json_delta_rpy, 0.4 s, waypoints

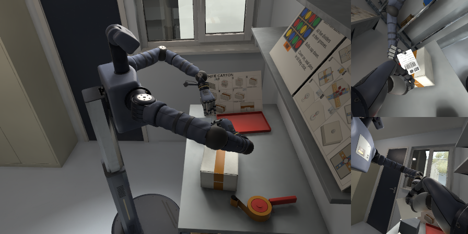R 425 -194 258, -36 82 -44, 21 53 82, 0, tips 14 46 122, 17 53 125, 7 45 63, -10 43 56, -22 42 51. L 471 -45 239, -6 -24 -97, 23 94 -25, 0, tips 15 -41 124, 21 -51 126, 4 -50 125, -12 -51 122, -27 -88 109. Base. Camera -132 -1139 1095, 29 77 -57, 91 -40 -8

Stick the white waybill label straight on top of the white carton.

{"right": {"rotation": {"roll": -0.2, "pitch": 0.2, "yaw": 0.0}, "thumb": {"thumb_x": 9.0, "thumb_y": 29.0, "thumb_z": -17.0}, "index": {"index_x": 11.0, "index_y": -44.0, "index_z": -33.0}, "middle": {"middle_x": 0.0, "middle_y": 0.0, "middle_z": -0.1}, "ring": {"ring_x": -0.1, "ring_y": 0.2, "ring_z": -0.1}, "little": {"little_x": 1.2, "little_y": -1.8, "little_z": 1.4}}, "left": {"position": {"x": 0.0, "y": -0.1, "z": 0.5}, "thumb": {"thumb_x": 0.0, "thumb_y": -3.5, "thumb_z": -1.2}, "index": {"index_x": -0.3, "index_y": 2.8, "index_z": -0.9}, "middle": {"middle_x": 0.0, "middle_y": 0.5, "middle_z": -0.2}, "ring": {"ring_x": 0.0, "ring_y": -0.6, "ring_z": 0.0}, "little": {"little_x": 0.2, "little_y": 0.1, "little_z": 0.0}}, "base": {"forward": 0.1, "left": 0.0, "turn_left": -11.2}}
